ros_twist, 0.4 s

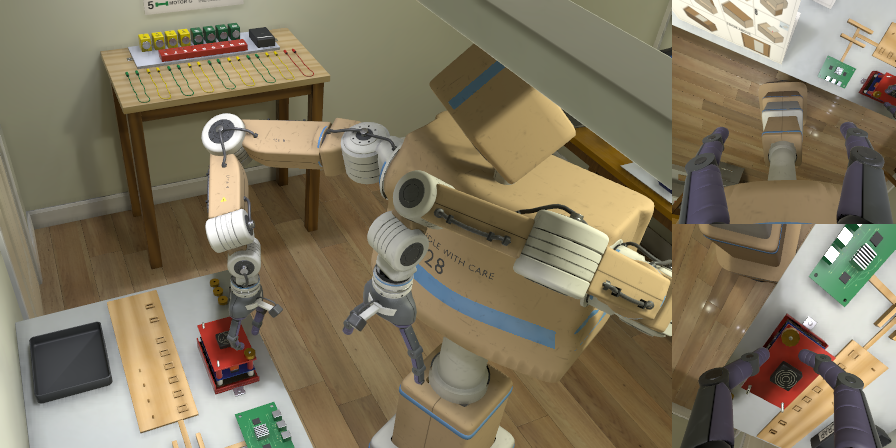R 245 -397 944, 0 0 -100, 99 16 0, 33, tips 0 -25 146, 0 25 147. L 284 -20 1233, 0 0 -100, 0 -100 0, 126, tips 0 75 146, 0 -74 147. Base. Camera 925 390 2095, -60 -50 -62, -66 75 5

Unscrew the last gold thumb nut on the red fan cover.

right_twist: {linear: {x: 0.013, y: 0.027, z: -0.055}, angular: {x: -0.01, y: 0.01, z: -0.26}}
right_gripper: {position: 0.034}
right_thumb: {thumb_x: 0.000, thumb_y: 0.000, thumb_z: 0.000}
right_index: {index_x: 0.000, index_y: 0.000, index_z: 0.000}
left_twist: {linear: {x: -0.001, y: -0.001, z: 0.000}, angular: {x: 0.00, y: 0.00, z: 0.00}}
left_gripper: {position: 0.126}
left_thumb: {thumb_x: 0.000, thumb_y: 0.000, thumb_z: 0.000}
left_index: {index_x: 0.000, index_y: 0.000, index_z: 0.000}
cmd_vel: {linear: {x: 0.000, y: 0.000}, angular: {z: 0.000}}
